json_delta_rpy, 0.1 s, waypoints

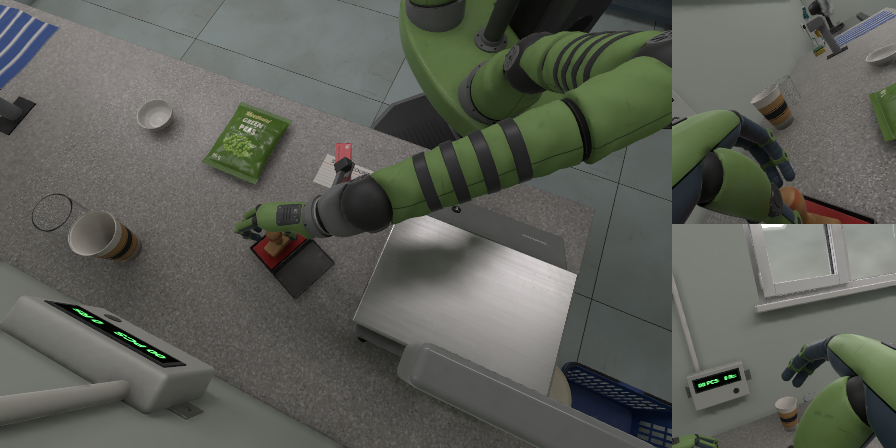R 590 12 364, 17 78 -60, 92 9 39, 118, tips 15 -28 141, 23 110 144, 6 110 144. L 694 390 77, 27 -11 -96, -89 34 -29, 53, tips 15 -7 146, 24 -75 144, 7 -75 144. Camera 630 635 714, -7 -33 -94, -94 35 -5

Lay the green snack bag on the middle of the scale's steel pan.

{"right": {"position": {"x": 0.1, "y": -0.4, "z": -0.2}, "rotation": {"roll": 0.0, "pitch": -0.1, "yaw": 0.0}}, "left": {"position": {"x": 0.0, "y": 0.0, "z": 20.0}, "grip": 0.59, "thumb": {"thumb_x": 0.0, "thumb_y": 11.0, "thumb_z": -2.0}, "index": {"index_x": -1.0, "index_y": -11.0, "index_z": 0.0}, "middle": {"middle_x": 0.0, "middle_y": -11.0, "middle_z": 0.0}}}
